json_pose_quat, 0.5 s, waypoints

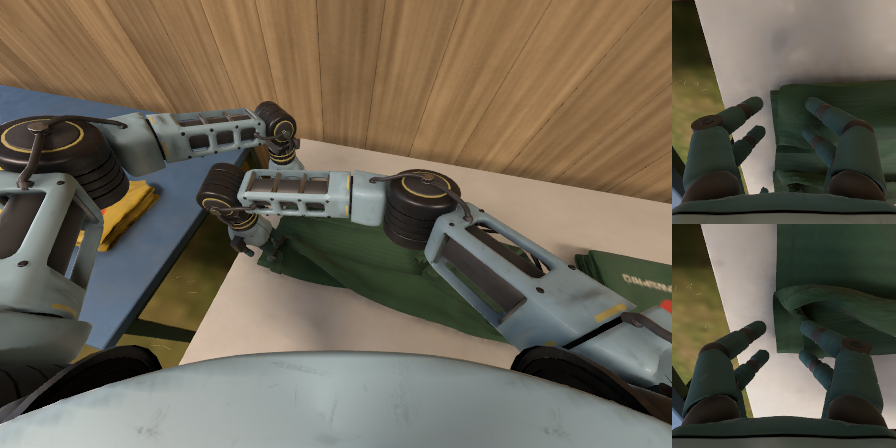R 363 182 36, 0 -1 -100, -26 -97 1, 35, tips 19 -26 132, 19 25 131, -19 25 131, -19 -26 131. L 538 126 37, 0 0 -100, -25 -97 0, 43, tips 18 30 131, 19 -30 131, -19 -30 131, -19 29 131. Base. Head 0 58. Camera 123 2 539, 53 0 -85, 0 -100 0
{"right": {"position": [0.363, 0.182, 0.036], "rotation": [0.003, 0.991, -0.131, 0.003], "gripper": 0.035, "thumb": [0.019, -0.026, 0.132], "index": [0.019, 0.025, 0.131], "middle": [-0.019, 0.025, 0.131], "ring": [-0.019, -0.026, 0.131]}, "left": {"position": [0.538, 0.126, 0.037], "rotation": [0.000, 0.992, -0.128, -0.001], "gripper": 0.043, "thumb": [0.018, 0.030, 0.131], "index": [0.019, -0.030, 0.131], "middle": [-0.019, -0.030, 0.131], "ring": [-0.019, 0.029, 0.131]}, "base": [0.000, 0.000, 0.000], "head": [0.001, 1.013]}

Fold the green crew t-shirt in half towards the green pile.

{"right": {"position": [0.364, 0.181, 0.028], "rotation": [0.002, 0.991, -0.131, 0.003], "gripper": 0.036, "index": [0.019, 0.026, 0.131], "middle": [-0.019, 0.026, 0.131]}, "left": {"position": [0.538, 0.125, 0.028], "ring": [-0.019, 0.030, 0.131]}, "head": [0.000, 1.011]}
